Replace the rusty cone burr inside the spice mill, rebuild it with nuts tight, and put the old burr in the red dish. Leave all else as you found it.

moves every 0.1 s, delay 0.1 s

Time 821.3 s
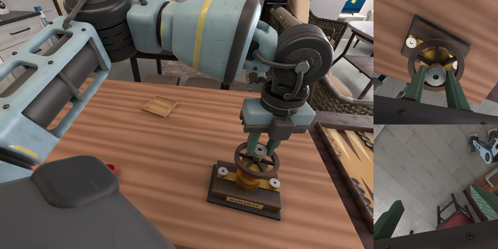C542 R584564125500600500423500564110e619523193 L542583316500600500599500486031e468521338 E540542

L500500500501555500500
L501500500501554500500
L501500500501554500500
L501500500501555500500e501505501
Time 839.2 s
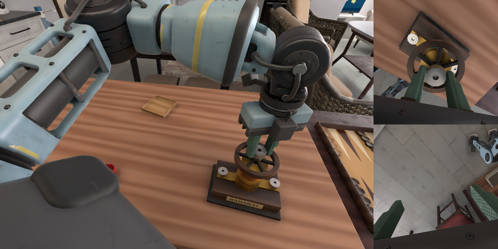C542 R584563125500600500423500564110e619523193 L542583316500600500600500503031e468522338 E540542

L500500500501556500500
L500500500501555500500
L500500500501555500500e501505501
L500500500501556500500
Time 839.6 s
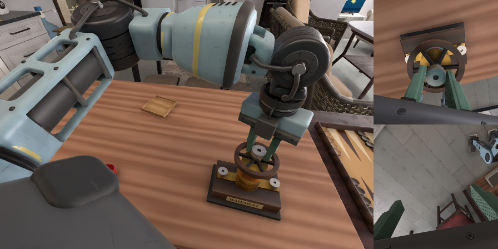C542 R584563125500600500423500564110e619523193 L542583316500600500570500428031e468526339 E540542

L500500500501556500500
L500500501501556500500
L500500501502556500500e500504501
L500500501502555500500
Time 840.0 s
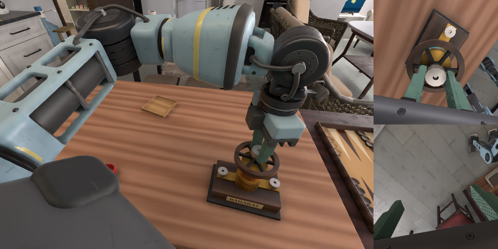C542 R584563125500600500423500564110e619523193 L542583316500600499493499400031e468529340 E540542

L500500501502555500500
L500500501501556500500
L500501501501556499500e501503500
L500501501502556499500
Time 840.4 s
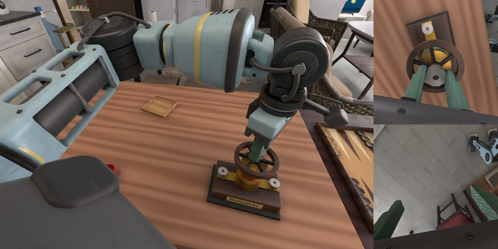C542 R584564125500600500423500564110e619523193 L542584316500600499422499437031e468532340 E540542

L500500500500500500500
hold
hold
hold
